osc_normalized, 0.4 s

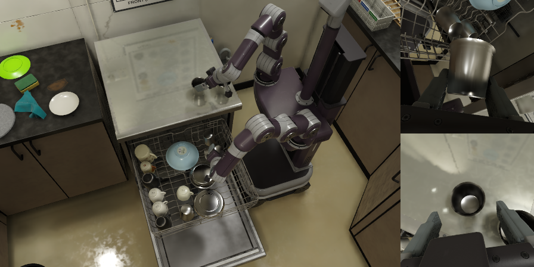R 401 -154 963, 31 -54 -79, -87 -50 0, 94. L 430 111 772, -26 -76 -60, 57 -62 54, 59. Base. Camera 753 857 2241, -16 -50 -85, -95 31 0

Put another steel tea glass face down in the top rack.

[0.000, 0.000, 0.000, 0.000, 0.000, 0.000, -1.00, -0.132, -0.025, -0.218, 0.172, 0.411, 0.140, -0.05, 0.000, 0.000, 0.000]
